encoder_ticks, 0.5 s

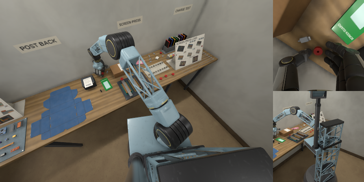R joints -28 59 10 67 -8 50 -113, 786 486 26, 5 8 -100, -87 49 -1, 42, tips 0 -34 176, 30 31 177, 0 32 178, -30 32 178. Torso joints 488. Base. Camera 8 194 805, 52 -7 -85, -14 -99 0
1735,2717,2167,2810,1952,2614,761,42,0,-34,176,30,31,177,0,32,178,-30,32,178,488,0,0,2048

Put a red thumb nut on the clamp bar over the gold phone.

1735,2719,2166,2810,1951,2612,760,28,0,-24,174,30,26,178,0,25,177,-30,24,177,488,0,0,2048
